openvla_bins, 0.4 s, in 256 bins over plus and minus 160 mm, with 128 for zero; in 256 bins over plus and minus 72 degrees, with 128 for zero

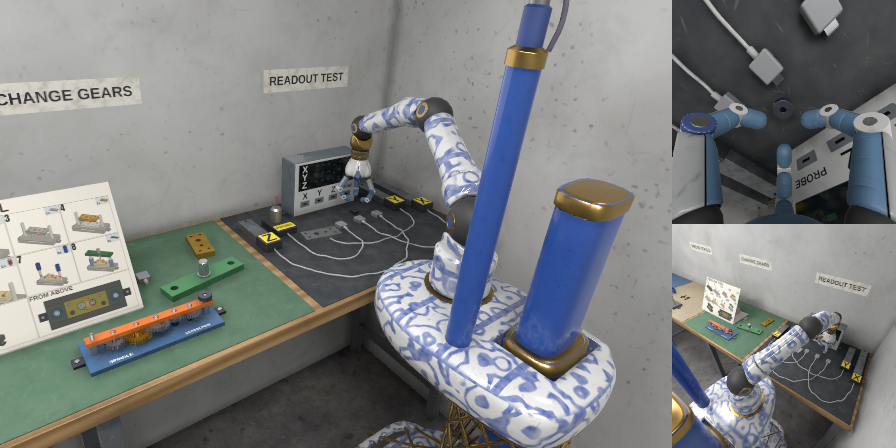R 66 -85 1607, -8 89 45, -82 -31 48, 42, tips 0 -29 133, 25 14 133, -25 15 132. Base. Camera 704, 7 -89 -45

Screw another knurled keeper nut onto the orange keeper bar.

126 155 141 129 128 127 71 128 128 128 128 128 128 128 128 128 128 128 128
